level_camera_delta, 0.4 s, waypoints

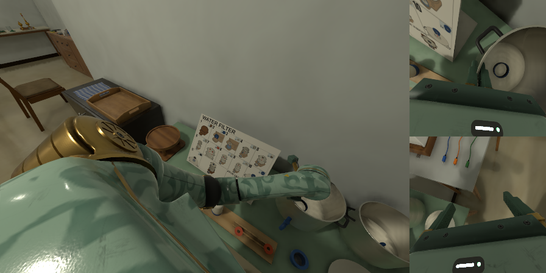R 546 483 -303, 59 80 -8, -12 -1 -99, 110. L 313 559 272, 12 93 35, 96 -2 -27, 4. Base. Head 52 44. Camera 731, 0 70 71, 100 0 0

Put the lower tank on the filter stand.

R500500500 L469475483501539500496 B500500500
